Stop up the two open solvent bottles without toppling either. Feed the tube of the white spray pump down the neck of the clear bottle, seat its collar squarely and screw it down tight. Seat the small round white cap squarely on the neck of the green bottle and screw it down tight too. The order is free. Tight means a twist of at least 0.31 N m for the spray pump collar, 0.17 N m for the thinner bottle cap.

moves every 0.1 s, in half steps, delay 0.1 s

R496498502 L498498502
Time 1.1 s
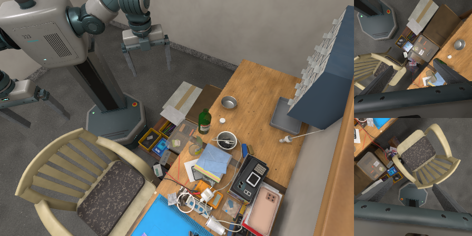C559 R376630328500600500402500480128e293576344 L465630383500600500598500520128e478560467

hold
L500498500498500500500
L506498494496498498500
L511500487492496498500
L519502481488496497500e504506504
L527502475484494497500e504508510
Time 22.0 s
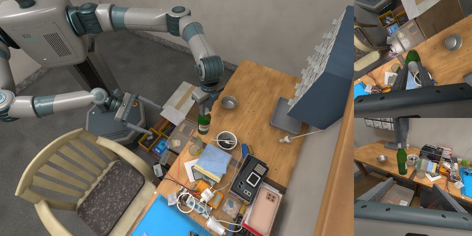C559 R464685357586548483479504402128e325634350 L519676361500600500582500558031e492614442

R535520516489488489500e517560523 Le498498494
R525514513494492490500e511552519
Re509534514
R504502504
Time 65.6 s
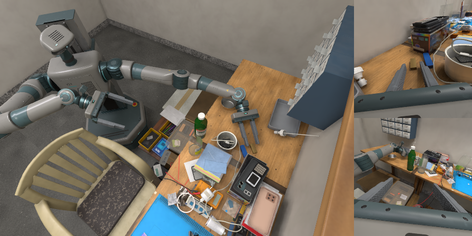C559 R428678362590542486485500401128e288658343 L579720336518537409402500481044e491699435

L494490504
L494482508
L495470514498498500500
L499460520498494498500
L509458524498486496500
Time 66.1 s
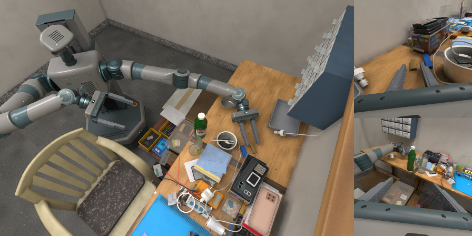C559 R428678362590542486485500401128e288658343 L579716338519536409402500480044e492698440

L521464525500478496500
L535474526498468494500
L547482528498460492500
L554488529496456492500
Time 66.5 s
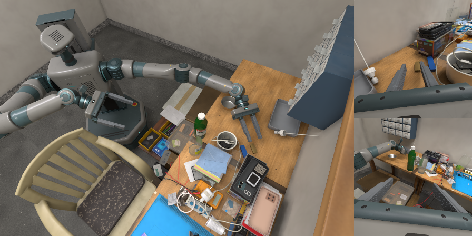C559 R428678362590542486485500401128e288658343 L585712342534535413407503465044e494698451

L556488529496454490500
L554488529496454490500
L549488528496456490500
L547488528496458492500
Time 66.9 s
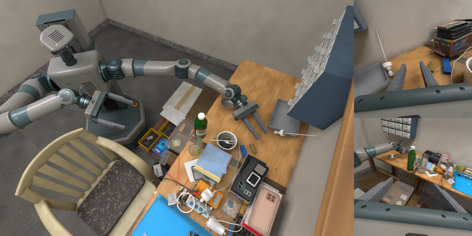C559 R428678362590542486485500401128e288658343 L594712346557532424419506442044e494697456

L547488528496458492500
L549490526498460490500
L551492523499460488500
L551498519503464484500
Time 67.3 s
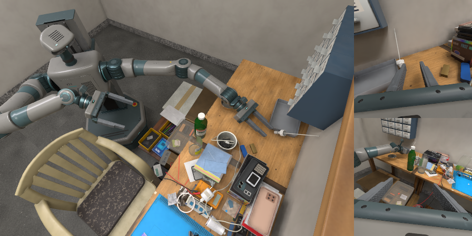C559 R428678362590542486485500401128e288658343 L602711350572528437432508427044e494697454

L549504514507470484500
L541506510507478484500
L530506506507484488500
L518502505
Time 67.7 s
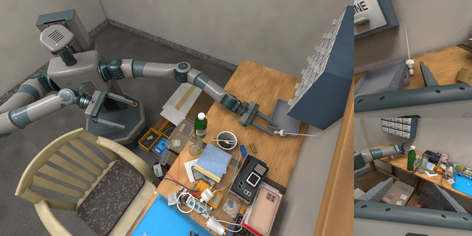C559 R428678362590542486485500401128e288658343 L610712352583523450446516418044e493699446

L508498502502494496500
L500496502
Le500496490
L496496502
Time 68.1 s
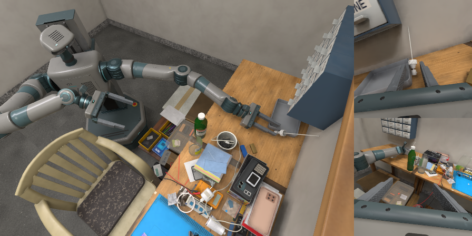C559 R428678362590542486485500401128e288658343 L611712352586522453449519416044e493699444

hold
hold
hold
L500496500
L504498498502500498500
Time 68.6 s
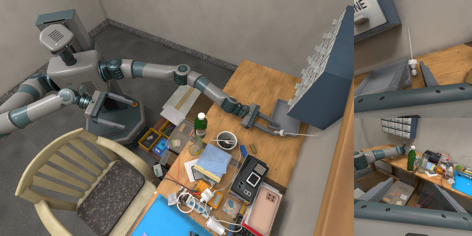C559 R428678362590542486485500401128e288658342 L611712352586522453449519416044e493698444

L510498496502498498500
L516498493
L520498491502496496500
L521498489
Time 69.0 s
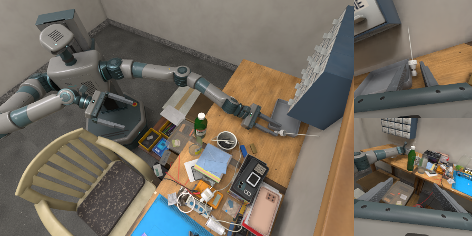C559 R428678362590542486485500401128e288658342 L614713351586522454450520416044e491698438

L521500489
L520498491500498496500
L512496493500498496500
L506494498500496496500e464508416
